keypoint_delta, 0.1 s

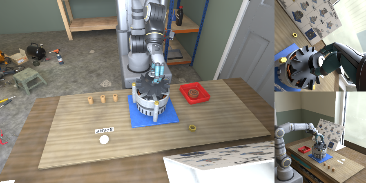R 57 349 468, -15 99 -8, 15 -5 -99, 44, tips 12 8 104, 20 64 105, 5 65 105. Base. Camera 527, -1 67 74, 100 1 0

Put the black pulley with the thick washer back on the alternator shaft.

R500506500502499486498501515t501519498i499491499m500490497 B500500500
